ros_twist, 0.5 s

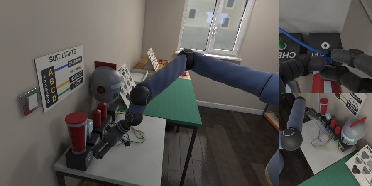R 900 -50 103, 61 14 -78, -11 99 10, 0, tips 0 -10 160, 15 18 161, -15 1 158. Base. Camera 565 514 707, 23 -88 -41, -95 -29 8

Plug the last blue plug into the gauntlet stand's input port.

twist: {linear: {x: 0.003, y: 0.001, z: -0.068}, angular: {x: -0.01, y: 0.00, z: -0.10}}
gripper: {position: 0.000}
thumb: {thumb_x: 0.000, thumb_y: 0.000, thumb_z: 0.000}
index: {index_x: 0.000, index_y: 0.000, index_z: 0.000}
middle: {middle_x: 0.000, middle_y: 0.000, middle_z: 0.000}
cmd_vel: {linear: {x: 0.000, y: 0.000}, angular: {z: 0.000}}
